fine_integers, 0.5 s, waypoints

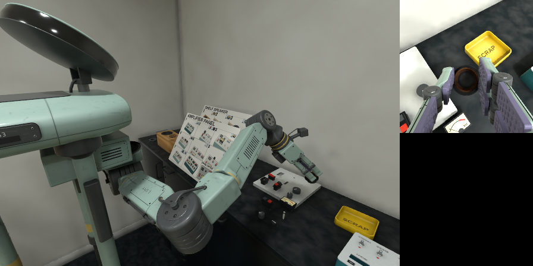R 689 -438 174, 53 -50 -68, -67 -75 2, 30. Base. Camera 47 -615 509, 62 71 -32, 75 -66 -2
68925,-43765,17407,24671,-9301,10562,2995,0,0,0

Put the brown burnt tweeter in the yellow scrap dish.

75009,-56594,9838,25928,-11286,7473,2424,1,-2,0
